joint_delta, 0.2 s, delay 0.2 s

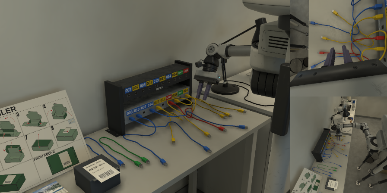R joints 79 91 -99 88 122 -84 -96, 675 -216 898, -10 51 -86, 98 19 0, 24. Torso joints 663. Camera -183 848 1457, 71 -60 -38, -65 -76 -3

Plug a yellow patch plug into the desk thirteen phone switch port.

R431505469369450358167500 T502
